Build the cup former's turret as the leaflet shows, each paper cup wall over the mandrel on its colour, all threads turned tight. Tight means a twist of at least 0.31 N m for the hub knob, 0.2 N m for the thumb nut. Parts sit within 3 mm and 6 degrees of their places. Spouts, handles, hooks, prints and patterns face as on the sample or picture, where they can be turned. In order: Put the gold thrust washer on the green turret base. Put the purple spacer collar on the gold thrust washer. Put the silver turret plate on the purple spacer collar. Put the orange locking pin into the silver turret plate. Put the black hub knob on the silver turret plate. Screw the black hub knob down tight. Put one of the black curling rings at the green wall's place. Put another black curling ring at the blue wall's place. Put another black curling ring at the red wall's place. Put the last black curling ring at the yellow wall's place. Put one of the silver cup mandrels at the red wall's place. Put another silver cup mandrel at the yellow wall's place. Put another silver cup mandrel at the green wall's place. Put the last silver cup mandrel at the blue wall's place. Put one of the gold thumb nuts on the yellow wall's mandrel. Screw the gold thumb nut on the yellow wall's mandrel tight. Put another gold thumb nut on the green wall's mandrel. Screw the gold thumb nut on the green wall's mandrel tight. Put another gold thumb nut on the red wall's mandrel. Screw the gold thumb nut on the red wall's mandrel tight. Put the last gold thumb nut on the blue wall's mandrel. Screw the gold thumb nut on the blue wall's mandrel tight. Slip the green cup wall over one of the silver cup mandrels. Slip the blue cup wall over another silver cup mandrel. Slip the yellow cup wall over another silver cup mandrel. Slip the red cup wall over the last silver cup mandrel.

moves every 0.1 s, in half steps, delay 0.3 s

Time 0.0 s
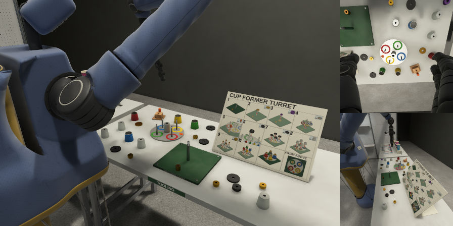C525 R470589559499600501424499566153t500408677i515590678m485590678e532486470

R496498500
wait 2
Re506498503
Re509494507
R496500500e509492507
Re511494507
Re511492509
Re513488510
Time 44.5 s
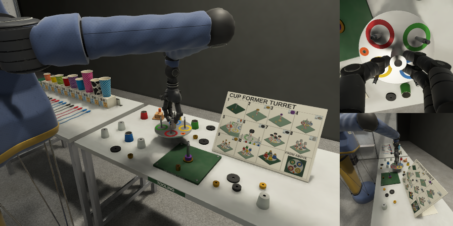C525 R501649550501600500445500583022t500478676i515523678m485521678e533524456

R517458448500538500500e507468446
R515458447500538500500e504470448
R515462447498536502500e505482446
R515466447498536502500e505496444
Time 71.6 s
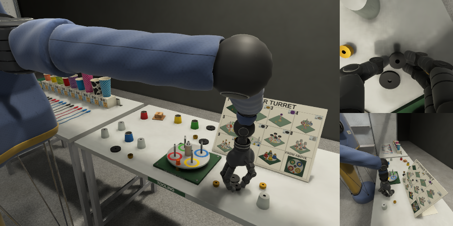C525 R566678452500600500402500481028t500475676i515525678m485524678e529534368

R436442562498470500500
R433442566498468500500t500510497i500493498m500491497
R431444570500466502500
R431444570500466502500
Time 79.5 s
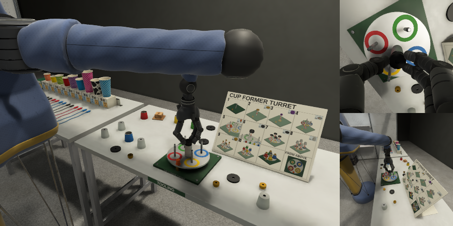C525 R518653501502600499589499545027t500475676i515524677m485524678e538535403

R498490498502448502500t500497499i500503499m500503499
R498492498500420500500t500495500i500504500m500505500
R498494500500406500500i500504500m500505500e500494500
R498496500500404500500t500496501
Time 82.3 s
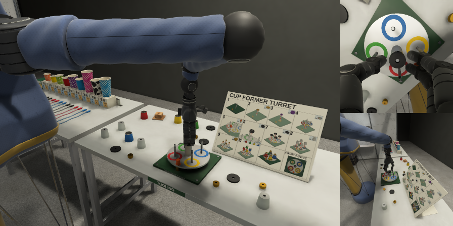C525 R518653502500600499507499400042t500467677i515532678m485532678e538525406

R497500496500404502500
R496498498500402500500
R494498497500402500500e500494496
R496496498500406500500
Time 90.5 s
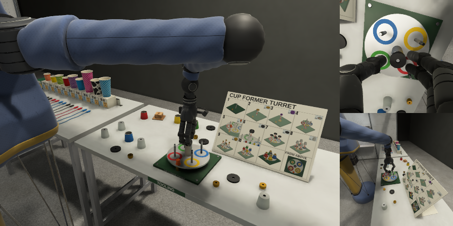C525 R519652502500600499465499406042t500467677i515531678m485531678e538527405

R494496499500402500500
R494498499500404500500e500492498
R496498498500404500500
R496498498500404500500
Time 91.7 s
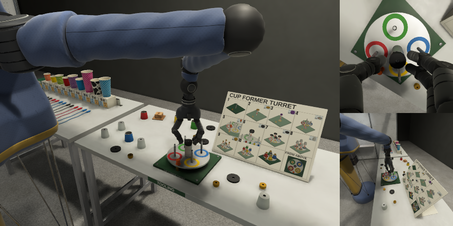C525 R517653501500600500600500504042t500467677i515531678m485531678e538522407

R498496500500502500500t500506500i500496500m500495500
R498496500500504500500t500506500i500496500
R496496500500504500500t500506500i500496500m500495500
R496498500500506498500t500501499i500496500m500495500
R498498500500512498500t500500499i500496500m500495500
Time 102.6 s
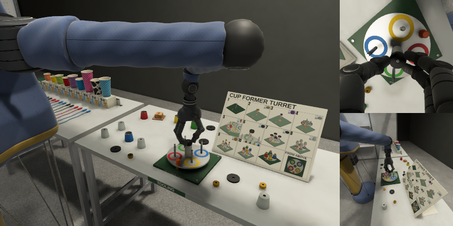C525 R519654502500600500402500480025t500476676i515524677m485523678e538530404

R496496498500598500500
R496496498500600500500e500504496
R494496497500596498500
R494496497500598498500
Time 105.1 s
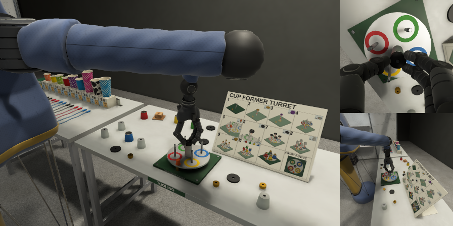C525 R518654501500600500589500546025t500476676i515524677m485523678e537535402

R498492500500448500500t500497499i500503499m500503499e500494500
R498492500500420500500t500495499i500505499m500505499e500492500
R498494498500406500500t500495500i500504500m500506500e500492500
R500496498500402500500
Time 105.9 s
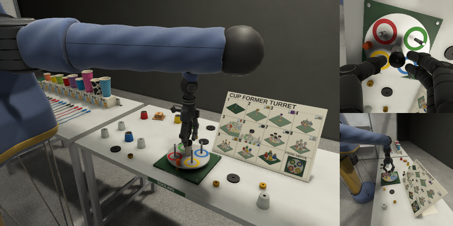C525 R518653501500600500535500594040t500468676i515531677m485531678e538533402

R500496500500402500500t500499500e500490498
R498498500500402500500
R498496502500404500500
R498496502500404500500e500494502
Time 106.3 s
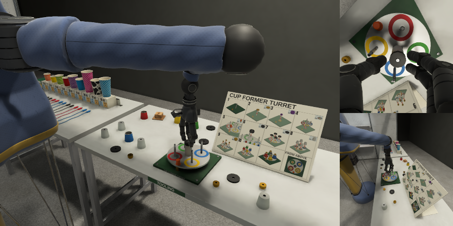C525 R519653501500600500466500594042t500468676i515532678m485532678e538532402

R500498502500404500500
R500496502500404500500
R498496502500404500500e500494504
R498496502500402500500
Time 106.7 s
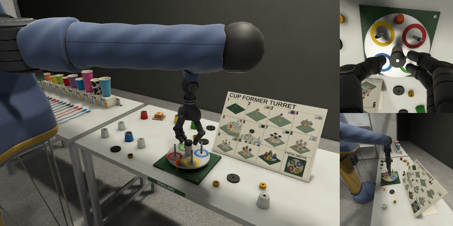C525 R519653501500600500412500548042t500467676i515532678m485532678e538531403

R496496501500402500500
R496496501500404500500e499494506
R496496501500404500500
R496496503500402500500
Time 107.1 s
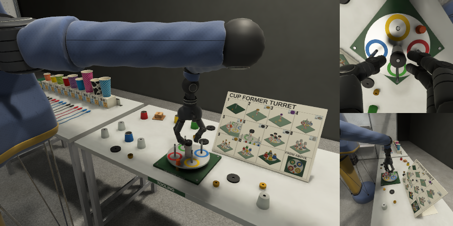C525 R519653502500600500402500479042t500467676i515532678m485532678e538529404

R494496501500404500500e501492504
R494498501500404500500
R494498501500402500500
R494502497500404500500e500496498
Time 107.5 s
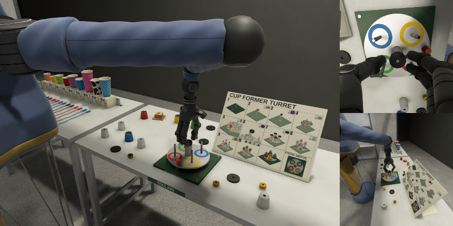C525 R519653502500600500440500420042t500467676i515532678m485532678e538528405

R496496500502404500500
R496496498500404500500
R494496497500404500500e500492500
R494498499500402500500
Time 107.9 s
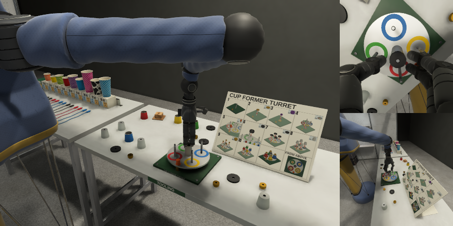C525 R518653502500600499507499400042t500467676i515532678m485532678e538526406

R496498500500404500500
R496498498500404500500e498494500
R497498496500404500500
R497498496500406500500
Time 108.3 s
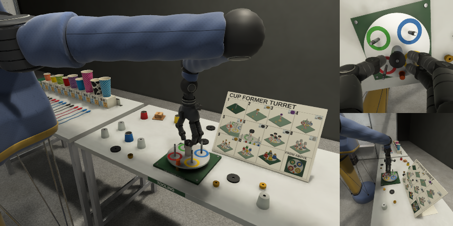C525 R518653502500600500571500429042t500467676i515532678m485532678e538524407

R496496500500436500500
R496498500500472500500
hold
hold
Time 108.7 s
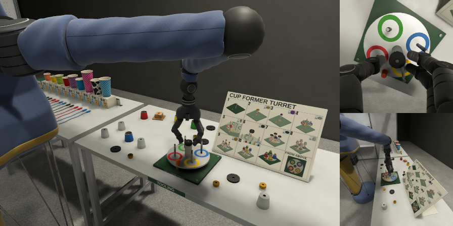C525 R518654501500600500600500491042t500467676i515532678m485532678e538523406

Rt500502500i500497500m500497500
R498496500500504500500t500504500i500495500m500494500
Rt500504500i500495500
R496498500500506500500t500504500i500495500m500494500
R496498500500514500500t500504500i500495500m500494500
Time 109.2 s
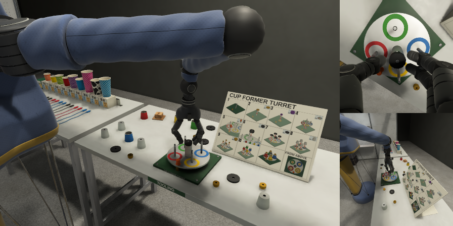C525 R518654501500600500600500504042t500467676i515531678m485531678e538523406

R498496500500526500500t500504500i500495500m500494499
R498496500500554500500t500501500i500501500m500499499
R496498501500580500500t500511496i500492497m500490496e500508502
R496498501500594500500t500522491i500483493m500481493
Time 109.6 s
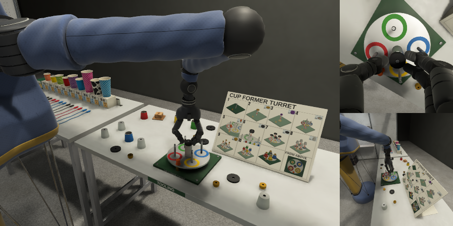C525 R518654502500600500600500497031t500472676i515525678m485526679e538523406

R498496502500596498500t500530486i500476490m500474490
R498496502500598498500t500528487e500510498
R498496502500600500500t500528487i500477491
R498496502500598500500
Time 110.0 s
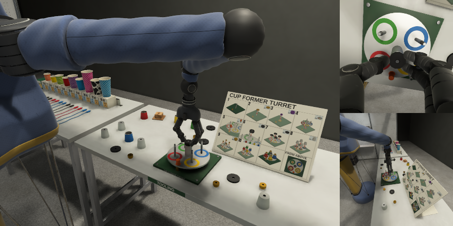C525 R518654502500600500585500448027t500475676i515524678m485524678e538524406

R498496502500598500500m500474490
R496496500500496500500e500502498
R496496500
hold
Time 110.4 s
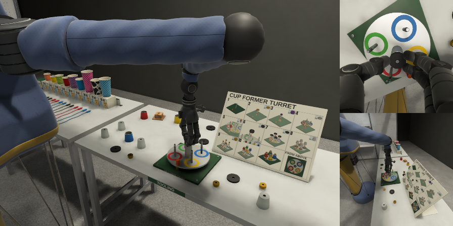C525 R518654502500600500531500405026t500476675i515523677m485524678e538527406

hold
hold
R498496500500502500500
R498496500500504500500
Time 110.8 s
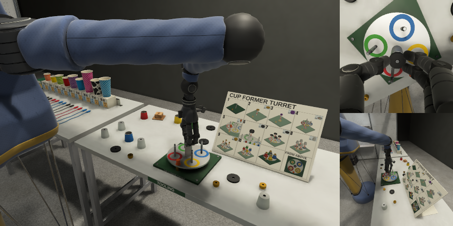C525 R518654502500600500532500405025t500476675i515523677m485523678e538527406

R498496500500508500500
R498496502500514498500
R498496502500522498500
R498496502500526500500
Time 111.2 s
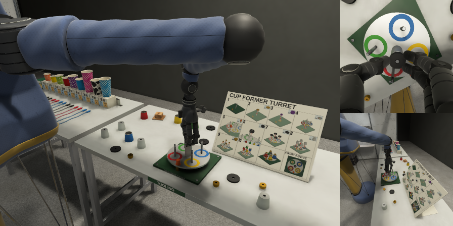C525 R518654502500600500529500404025t500476675i515523677m485523678e538527405

R498496500500518500500
hold
hold
R496498500500508500500
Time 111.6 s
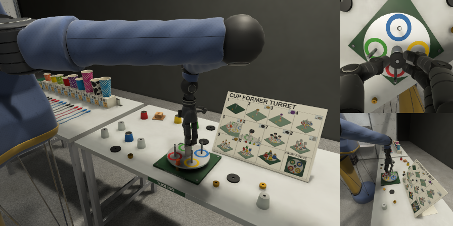C525 R518654502500600500515500401025t500476675i515523677m485524678e538527405

R498498500500512500500
R498496500500522500500
R498496500500532500500
R498498500500536498500
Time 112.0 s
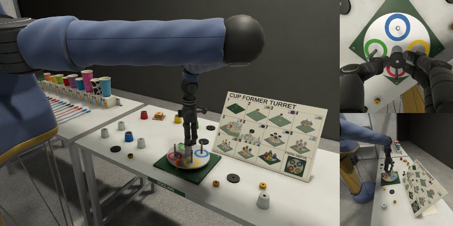C525 R518654502500600500511500401026t500476675i515523677m485524678e538528405

R498498500500536498500
R498496500500494500500
hold
hold
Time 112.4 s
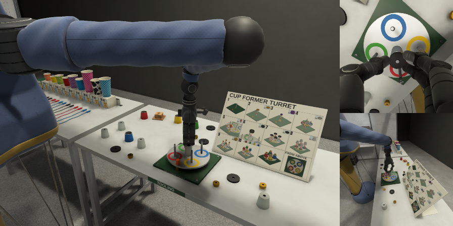C525 R518654502500600500492500400026t500475675i515522677m485524678e538528405

hold
R498496500500504500500
hold
R498496500500506500500
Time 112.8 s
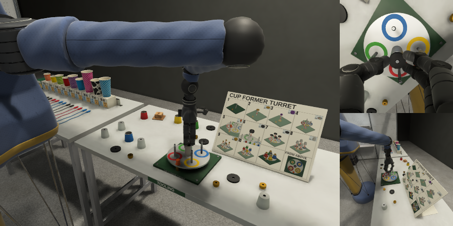C525 R518654502500600500499500400025t500476675i515522677m485524678e538529404

R498496500500510500500
R498496500500514500500
R498498500500516498500
R498498500500518498500
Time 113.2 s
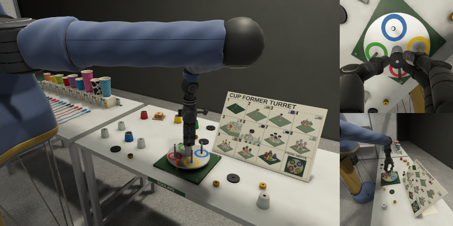C525 R518654502499600500496500400025t500476675i515522677m485524678e538529404

R498496500498518500500
hold
hold
hold
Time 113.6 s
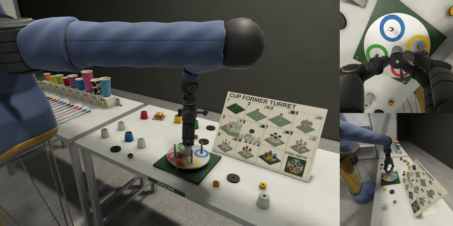C525 R519654502500600500487500401026t500475675i515522677m485525678e538529404

Rt500514495i500489496m500486495
Rt500501500i500499500m500499500
Rt500499500i500501500m500501500
Rt500498500i500503500m500502500
Rt500498500i500504500m500502500
R494498499i500503500
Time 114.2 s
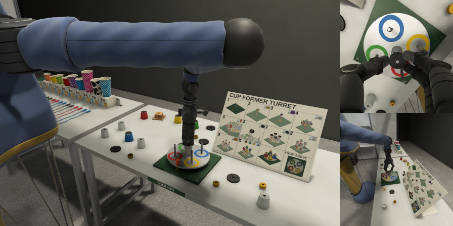C525 R519654502500600500485500401028t500474675i515522677m485526678e538529404

Ri500503500m500501500
Rt500501500i500503500
hold
hold
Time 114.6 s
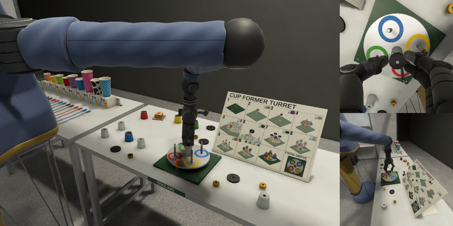C525 R519654502500600500484500401033t500472676i515525677m485529679e538529404

hold
Rt500500499i500499500
R498492500i500499500
R498486500
R496480500
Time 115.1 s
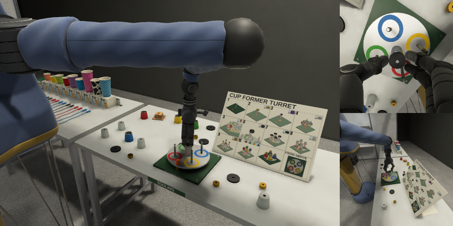C525 R518654502500600500483500401034t500472676i515527677m485529679e538529405

R496474500t500499501i500502501m500501500
R496474500t500498501m500501499
R496476500t500497501i500503500
R498484500t500498501i500502500
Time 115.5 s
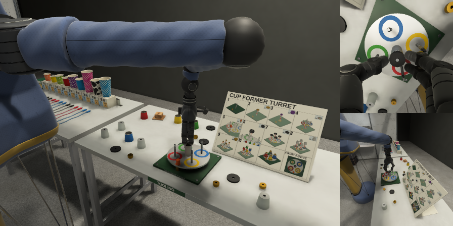C525 R518651502500600500483500401033t500472675i515527677m485529679e538529404

Re500492498
hold
R496496500
hold
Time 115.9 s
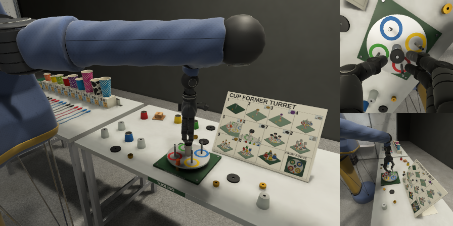C525 R518648502500600500483500401038t500469676i515529678m485530678e538527403

hold
Rt500499500
Rt500491503i500509503m500508503
Rt500475506i500529506m500528506
Rt500452503i500542503m500542503
Rt500450497i500550497m500550497
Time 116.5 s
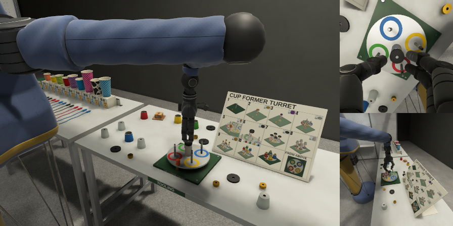C525 R518648502500600500483500401039t500469677i515530678m485530678e538526403

Rt500464494
Rt500484495m500519495
Rt500494498i500506498
hold
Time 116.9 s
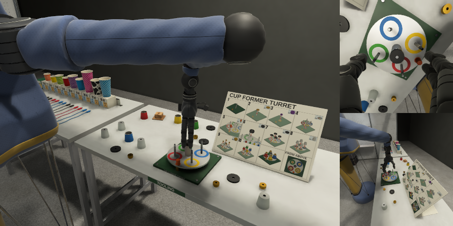C525 R518648502500600500483500401139t500418680i515579682m485579682e538526403

Rt500504500i500497499m500496500
R500498504500502498500t500512500i500489499m500488500
R501496506500506498500t500512500m500488500
R503496510500508500500t500510499i500489499m500489499
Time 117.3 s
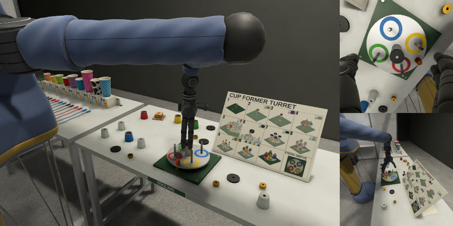C525 R518648502500600500483500401153t500408677i515590679m485590678e538526403

R504496513500508500500t500508500i500488500m500489500
R508496519500510500500t500506500i500488500m500488500
R509496523500514500500t500506500i500487500m500488500
R511496526500518500500t500506500i500488500m500488500
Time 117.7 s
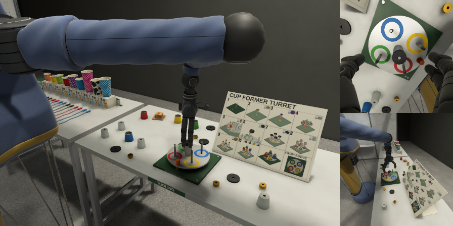C525 R519648504500600500479500402130t500422677i515575678m485574678e538526405

R513496528500518500500t500507500i500488500m500488500
R514496530500520498500t500508499i500487500m500488500
R516496532500520498500t500509500i500488499m500488499
R516496532502520500500t500510500i500488494m500488494
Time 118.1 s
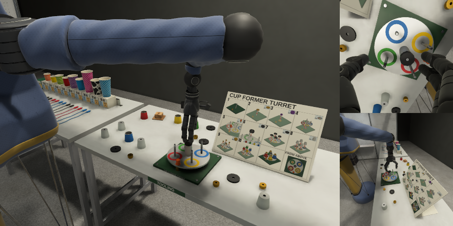C525 R522648509500600499468499405107t500430677i515560678m485560678e538526409

R516496534502520500500t500510500i500488488m500488488e501496526
R514498532500520498500t500510500i500494493m500494493e500500532
R516498534500522498500t500509499i500496492m500496492e500502532
R514502532500522500500t500512492
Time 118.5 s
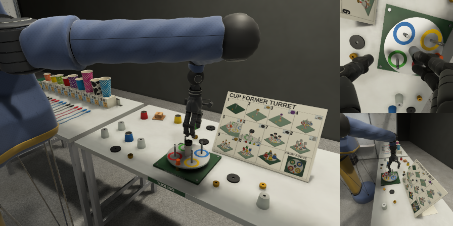C525 R526647516499600500455500411080t500441677i515544674m485544674e538527415

R516502532500522500500t500512487
R514508532500520498500t500507496i500498499m500498499
R516510534500520498500t500501503i500497499m500497499
R516514532502520498500t500499501i500500501m500501500
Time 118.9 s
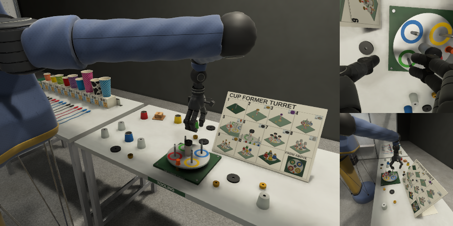C525 R530648523499600500441499419060t500455672i515537664m485537665e538526421

R514518532502520500500t500502495i500501500m500501500
R514522530500522500500t500503496i500499500m500499500
R516526532500522498500t500500497i500501500m500501500
R516528534500520498500t500500497
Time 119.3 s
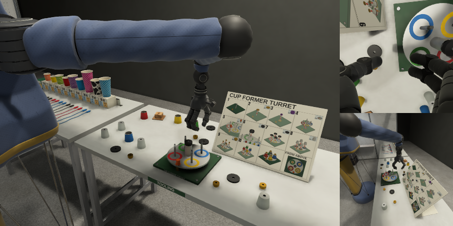C525 R534651530500600500429500429055t500459670i515536664m485536664e538528428

R516530532500520498500m500501500
R514528534502520498500e495518540
R514530532502520498500t500500499
R513528528500518500500
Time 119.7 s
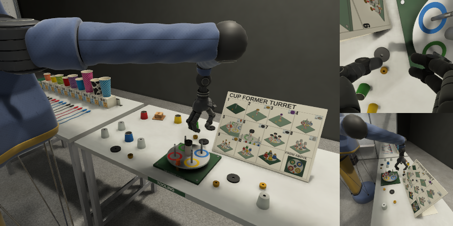C525 R538658537500600499419499441054t500461664i515537664m485537664e537532436

R513528526500518500500
R511526524502516498500
R508526519502512498500
R504520513500510498500
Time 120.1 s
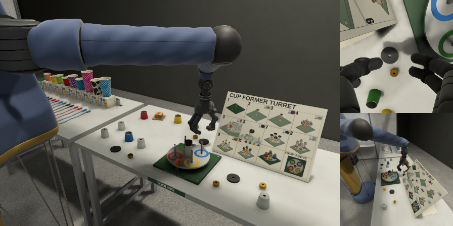C525 R542665543499600499412499453054t500461663i515537664m485537664e536536444

R503514510
R501512506500504498500
R500510504
R498504502502502500500
